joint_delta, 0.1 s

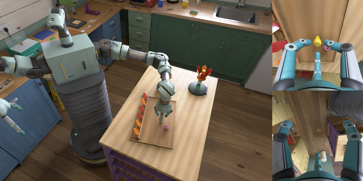R joints -17 128 31 111 -85 103 94, 377 -352 347, 0 0 -100, 0 100 0, 142, tips 0 -82 147, 71 41 147, -71 41 147. L joints 72 57 -72 91 -137 114 73, 511 383 82, 0 0 -100, 21 98 0, 41, tips 0 29 146, 24 -14 147, -25 -14 147. Torso joints 404. Base. Camera 995 -51 991, -61 32 -73, 46 89 0

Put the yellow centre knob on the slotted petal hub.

L467497506494499465510501t500500500i500500500m500500500
